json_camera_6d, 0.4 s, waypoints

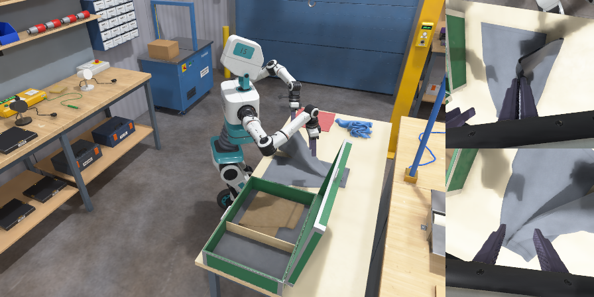R 513 13 1879, 18 81 56, 1 -57 82, 56. L 435 -126 2056, 0 97 25, 12 -25 96, 4. Base. Camera 1319, -4 -82 -57
{"right": {"position": [0.513, 0.013, 1.879], "rotation": [-0.984, 0.140, 0.114, 0.014, -0.572, 0.820], "gripper": 0.056}, "left": {"position": [0.435, -0.126, 2.056], "rotation": [-0.993, -0.032, 0.115, 0.120, -0.249, 0.961], "gripper": 0.004}, "base": [0.000, 0.000, 0.000]}

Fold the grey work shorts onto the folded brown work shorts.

{"right": {"position": [0.509, 0.016, 1.876], "rotation": [-0.983, 0.132, 0.124, 0.027, -0.572, 0.820], "gripper": 0.056}, "left": {"position": [0.453, -0.132, 2.063], "rotation": [-0.995, -0.021, 0.101, 0.103, -0.250, 0.963], "gripper": 0.006}, "base": [-0.013, 0.000, -0.027]}
